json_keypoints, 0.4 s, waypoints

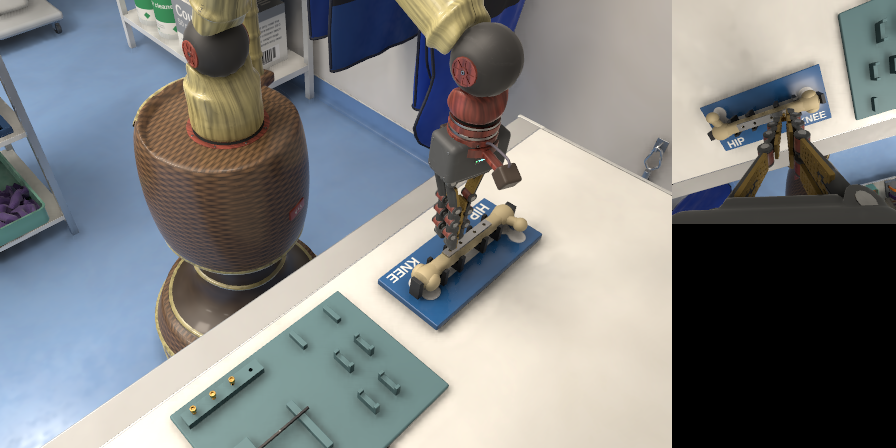R 616 -212 98, 0 -1 -100, -57 -82 0, 7. Base. Camera 757 -825 730, -34 61 -72, 88 48 0
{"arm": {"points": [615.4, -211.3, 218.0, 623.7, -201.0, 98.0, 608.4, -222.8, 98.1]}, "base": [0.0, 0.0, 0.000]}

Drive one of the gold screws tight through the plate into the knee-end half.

{"arm": {"points": [615.8, -211.7, 216.0, 622.1, -203.5, 96.0, 610.4, -220.2, 96.0]}, "base": [-0.2, -0.1, 0.000]}
